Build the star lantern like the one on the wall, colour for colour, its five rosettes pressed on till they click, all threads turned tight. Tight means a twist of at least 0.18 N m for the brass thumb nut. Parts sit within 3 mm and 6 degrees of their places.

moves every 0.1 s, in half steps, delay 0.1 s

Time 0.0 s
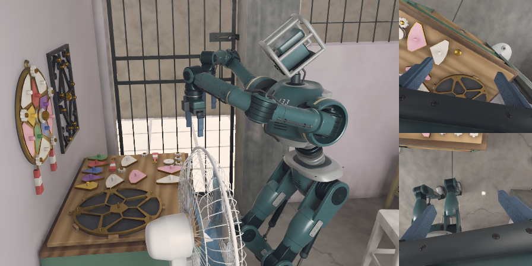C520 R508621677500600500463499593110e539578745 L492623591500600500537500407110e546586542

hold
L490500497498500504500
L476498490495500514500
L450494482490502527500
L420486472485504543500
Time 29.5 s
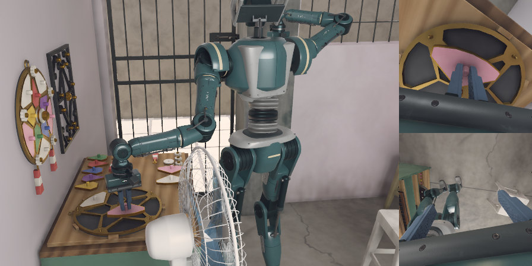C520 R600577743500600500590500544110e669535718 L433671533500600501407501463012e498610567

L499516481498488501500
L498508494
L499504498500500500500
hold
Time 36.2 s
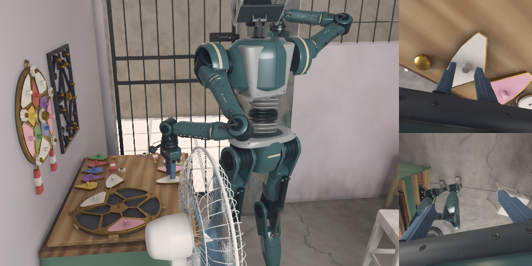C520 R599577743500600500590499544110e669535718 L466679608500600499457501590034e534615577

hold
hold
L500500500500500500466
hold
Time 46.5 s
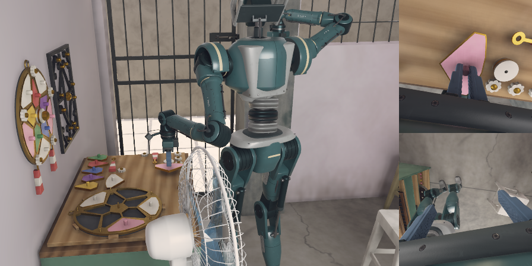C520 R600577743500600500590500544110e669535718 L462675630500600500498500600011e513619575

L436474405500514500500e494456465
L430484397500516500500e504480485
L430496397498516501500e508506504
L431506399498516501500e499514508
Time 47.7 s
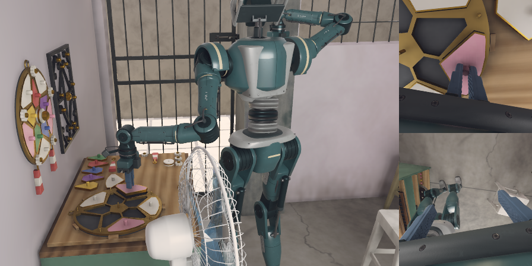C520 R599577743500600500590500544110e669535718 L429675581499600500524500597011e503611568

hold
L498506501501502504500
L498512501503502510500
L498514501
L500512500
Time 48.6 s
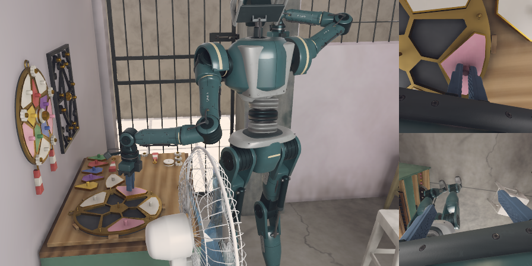C520 R599577743500600500590499544110e669535718 L429678581494600501525500597011e506613569

L498510501
L497512500
hold
hold
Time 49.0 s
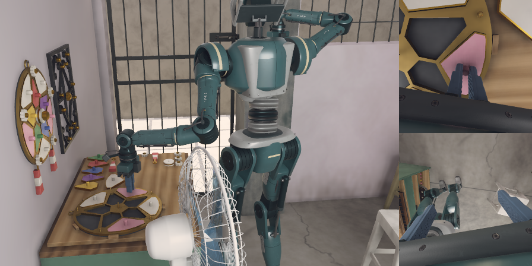C520 R599577743500600500590499544110e669535718 L428680581500600500525500597011e502613569

hold
L500502500500500500513
hold
hold
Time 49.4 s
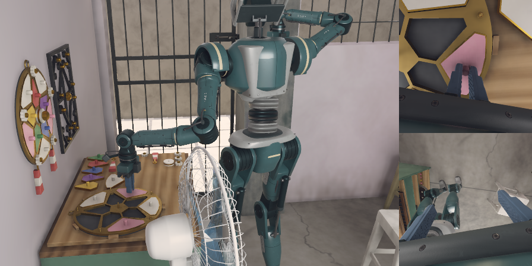C520 R600577743500600500590500544110e669535718 L428680581500600500525500597017e502613569

hold
hold
hold
L500488500
L500474503
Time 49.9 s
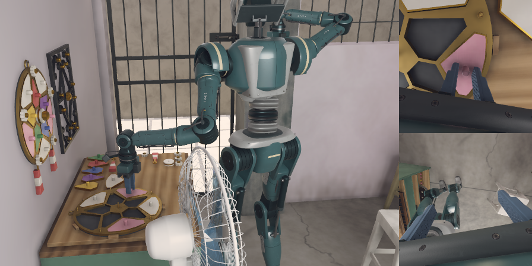C520 R600577743500600500590500544110e669535718 L428680581500600500525500597024e502613569

L492462513500504500500
L482458530500510500500
L466464559500520500500e456500505
L455476585499528498510e433506514
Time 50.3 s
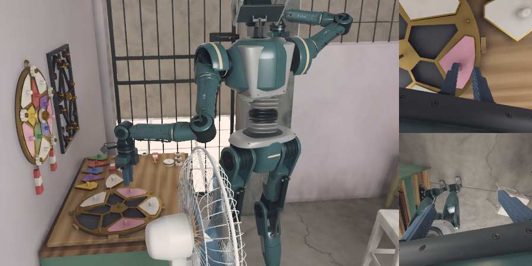C520 R600577743500600500590500544110e669535718 L426672585500600500530501595024e500611567

L444488603500534500500e416506524
L440496608502536499500e409504531
L440500608502538499500e405502539
L440500611500538500500e404500548
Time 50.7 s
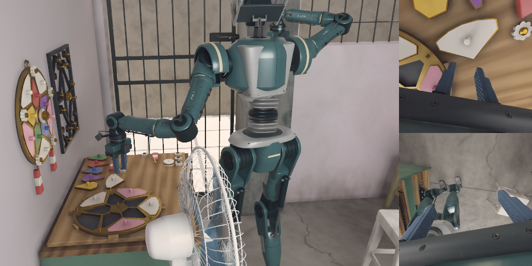C520 R600577743500600500590499544110e669534718 L414670608500600500553500585034e483612572

L438500612500536500500
L438500612500536500500
L440500611501538502500
L441500610503538500500e420488580
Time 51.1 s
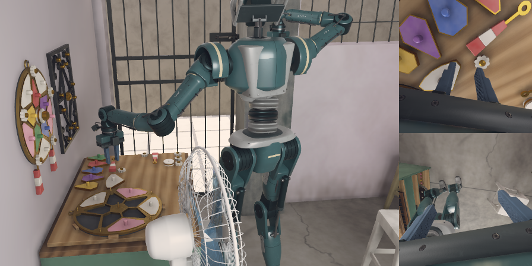C520 R600577743500600500590500544110e669535718 L402670629501600499572501569034e462610584

L443500606503534500500e432492587
L447500600501532502500e442496594
L447504598501532502500e454502603
L447510598501532502500e464504613
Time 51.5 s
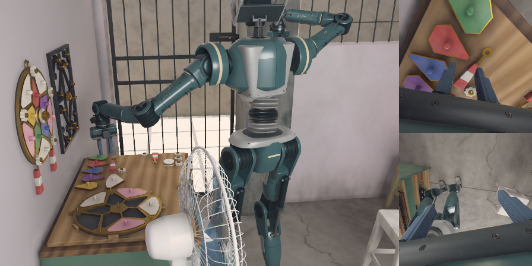C520 R599577743500600500590499544110e669534718 L389670651500600499588501548034e446608603

L452516594503530500500e473502619
L458520585503528500500e480496616
L468520565501522502500e489494597
L484518539501512502500
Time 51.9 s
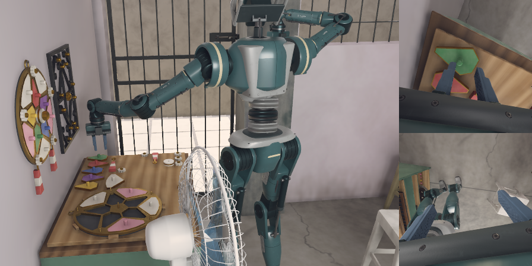C520 R599577743500600500590499544110e669534718 L377673671500600499597500526034e440607628

L497514517500506500500
L501508504
hold
hold
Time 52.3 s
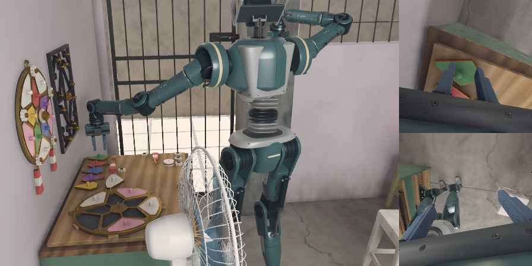C520 R600577743500600500590499544110e669535718 L376675674500600499598501522034e439607636

hold
L519492496500512500500
L536484491500528500500
L527488483500546500500
L505498476500558500500
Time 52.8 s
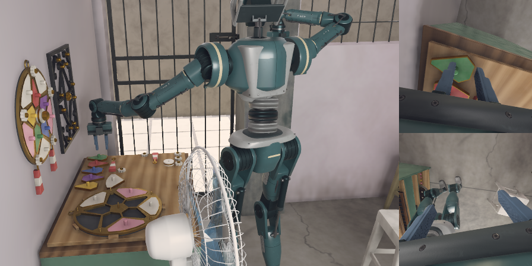C520 R599577743500600500590500544110e669535718 L380673674499600499599501512034e440608630

L476508478500552500500
L463514483502538499500
L471510491502520499500
hold
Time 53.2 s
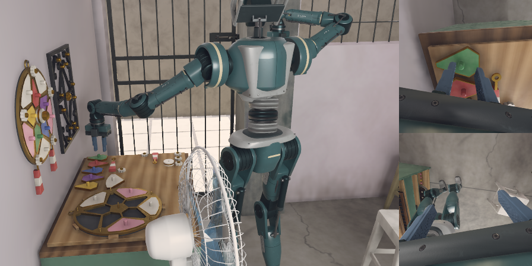C520 R599577743500600500590499544110e669535718 L377674669499600499597500476034e439606629

hold
hold
L500514500
L500528500
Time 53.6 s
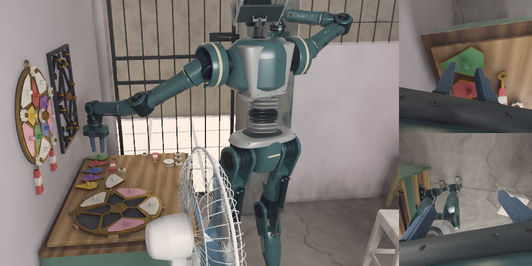C520 R600577743500600500590500544110e669535718 L376675669499600499596500473034e439605630

L502530499
L500522500
L500512500
hold
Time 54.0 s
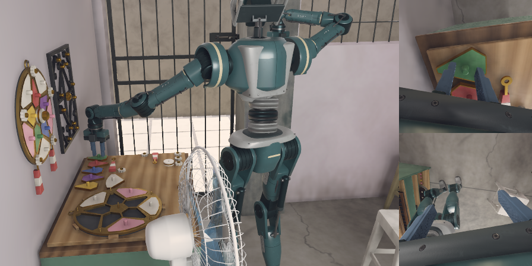C520 R599577743500600500590500544110e669535718 L376680668500600499596500473034e439607633

L500500500
L500500500500500500466
L500500500
hold
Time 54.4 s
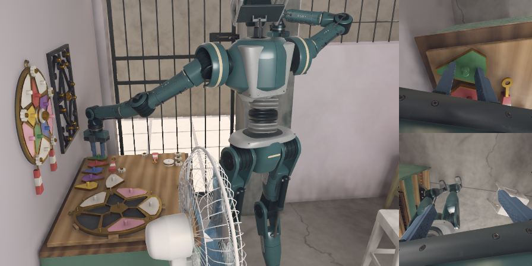C520 R600577743500600500590500544110e669535718 L376681669499600499596500473031e439607633

hold
hold
hold
hold
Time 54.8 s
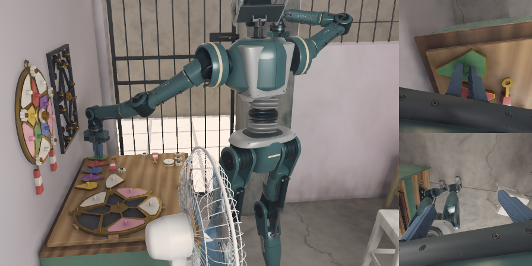C520 R600577743500600500590500544110e669535718 L376681669499600499596500473012e439607633

hold
L500486500
L500472500
L500458497500498500500
L506450488499494498500
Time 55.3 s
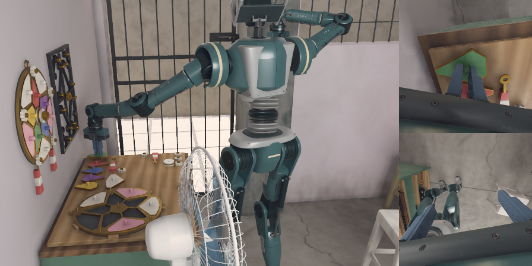C520 R599577743500600500590499544110e669535718 L376677669499600499596500473011e439606631

L516454464499480498500e504496438
L527464438500466500500
L537480421500456500500
L542492415500452497500e527496401
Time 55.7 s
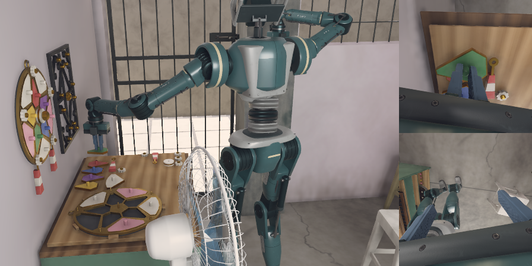C520 R599577743500600500590499544110e669534718 L380668659499600499600501491011e439605618

L544500411500448497500e541510411
L545502405499446498500e551512414
L547500399499444498500e560512416
L550500392500440500500e571518421
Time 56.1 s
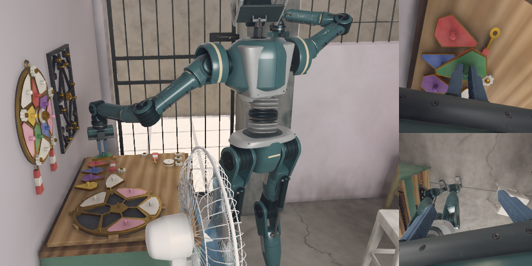C520 R599577743500600500590500544110e669535718 L390667640500600500596500530011e448605597

L552500385498436501500e582522426
L552500385497434500500e586522438
L554500387499436498500
L554500387499436498500
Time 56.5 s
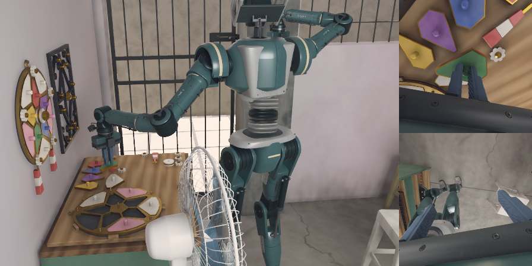C520 R600577743500600500590500544110e669535718 L400667619500600500575500566011e465610581

L554500387500436500500
L554500387498436501500e586514472
L553502390497436500500
L554502391499436498500
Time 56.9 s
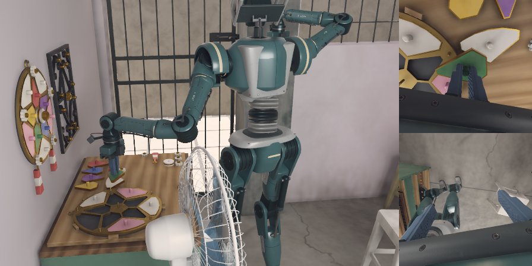C520 R600577743500600500590499544110e669534718 L411667594500600500536500593011e484612572

L555500388500436500500
L553500390500438500500
L553502390498438501500e555504497
L553502390498436501500e547504500
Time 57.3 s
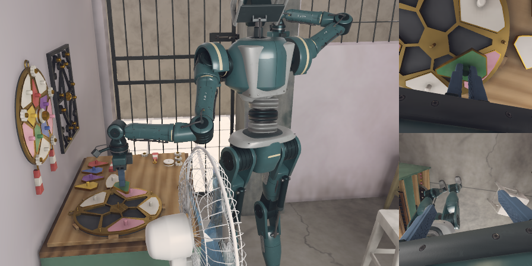C520 R600577743500600500590500544110e669534718 L425667567500600500482500598011e499612569

L552506398500440500500e536500499
L544514411499450498500e524500500
L532524435497462500500
L517528463497478500500
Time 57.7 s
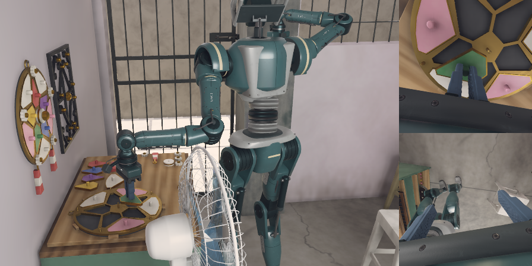C520 R600577743500600500590500544110e669535718 L435669546500600500444500583011e507613569

L507528485500492500500
L500522497
L498514501
L500506500
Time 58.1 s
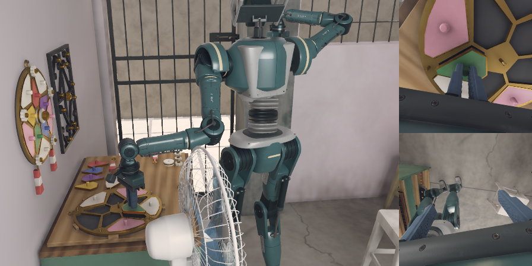C520 R599577743500600500590500544110e669535718 L437675543500600499438500579011e507614570

L500502500
hold
hold
L498506501505500506500
L497512502507500512500
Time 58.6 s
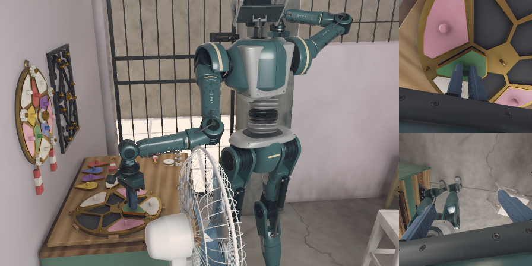C520 R600577743500600500590499544110e669535718 L437675543500600499438500579011e507614570

L498514501504500509500
L500512500502500503500
L503506498
L505502496
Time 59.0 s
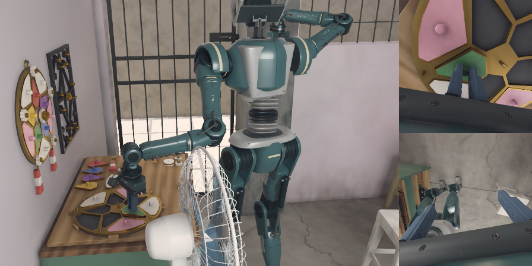C520 R600577743500600500590500544110e669535718 L436678543494600503439494579011e509616571

L503502498497500492500
L500504500493500488500
L498508501493500490500
L498510501
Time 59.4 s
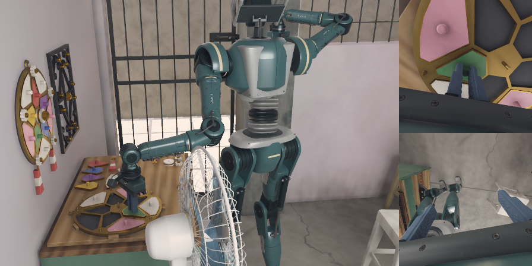C520 R600577743500600500590499544110e669535718 L437679543499600501439499579011e507615571

L498506501
hold
hold
L500502500500500500513
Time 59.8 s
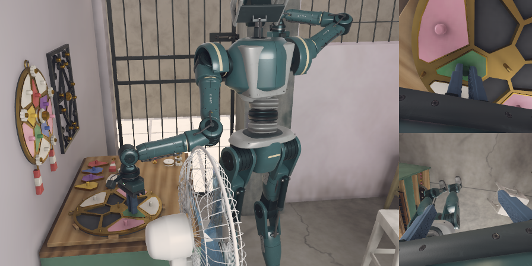C520 R600577743500600500590500544110e669535718 L437680543500600499439501579011e506615571

hold
hold
hold
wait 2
L500488500
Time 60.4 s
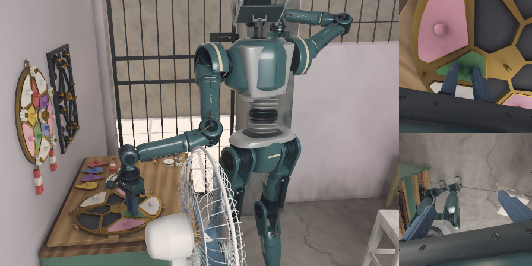C520 R600577743500600500590500544110e669535718 L437680543500600499439501579024e506616571

L500474503
L492462513500496500500
L482456530500492500500e496500501
L464460556500488500500e483512510
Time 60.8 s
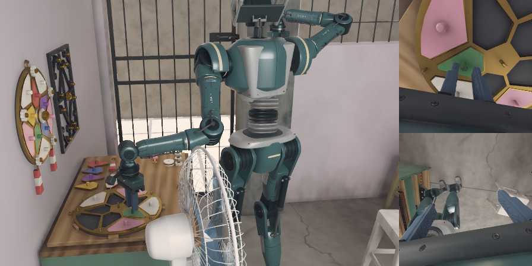C520 R600577743500600500590500544110e669535718 L436676544500600499438501578024e507614570

L452474580500482500510e469520518
L442488597500476500500e456526525
L438496605500476500500e448528530
L436500606503476500500e444514521
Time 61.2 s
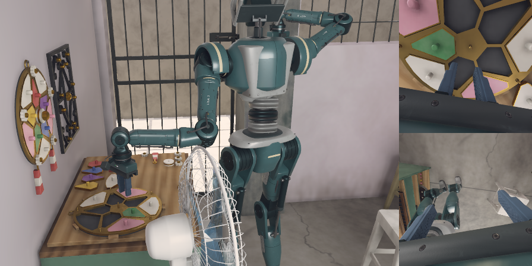C520 R600577743500600500590499544110e669534718 L426669560500600499428501569034e501618573

L438500605503474500500e440502516
L438500605500474500500e436496514
L436500606500476500500e431498521
L436500606500476500500e426494524
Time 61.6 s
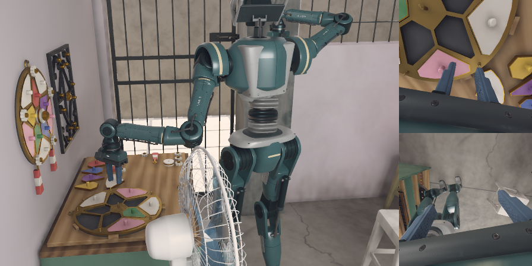C520 R600577743500600500590499544110e669534718 L412669583500600499416500555034e488620578

L438500605501474502500e425496537
L438502605501474502500
L438502605500474500500e422490549
L436506606500476500500e421486555
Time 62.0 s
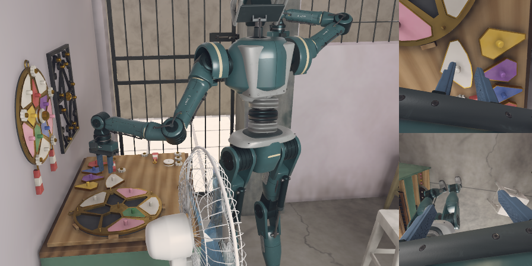C520 R600577743500600500590499544110e669534718 L399669606500600499407500538034e471619586

L438512605501476502500
L441518602501476502500
L445520592500478500500
L459518567500484500500
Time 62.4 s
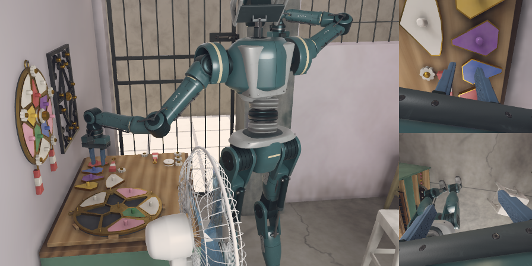C520 R599577743500600500590500544110e669535718 L387671626500600498403500522034e455617601

L476514542501490502500
L490508520
hold
hold
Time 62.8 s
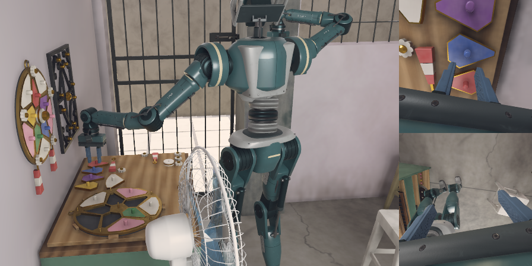C520 R599577743500600500590499544110e669535718 L379675639499600498401500511034e449616611

hold
L500492497
L501486492
L499490478500498500500
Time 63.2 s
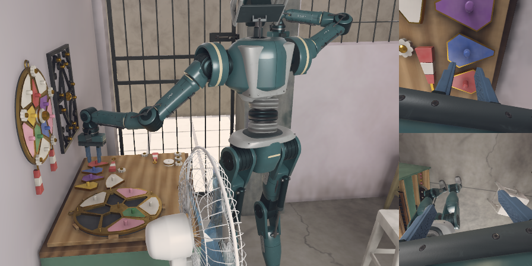C520 R599577743500600500590499544110e669535718 L379673638499600498401499512034e449615611

L499500468500496500500
L500508476
L501512487
L499508496
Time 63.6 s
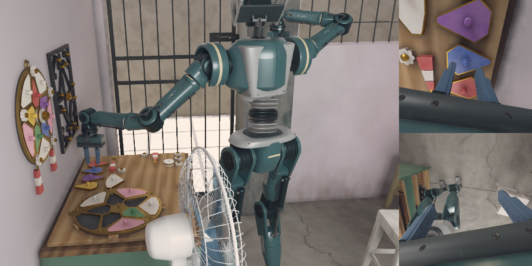C520 R600577743500600500590499544110e669535718 L379674633499600498401499510034e450615608

hold
L500500500
hold
L500502500
L500514500
L500526500502500499500
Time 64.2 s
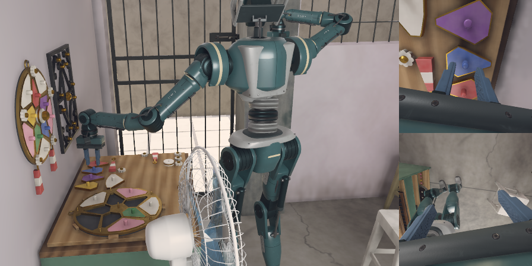C520 R600577743500600500590500544110e669535718 L379675633499600498401499510034e450615608

L500528500
L501524502
hold
L500504500
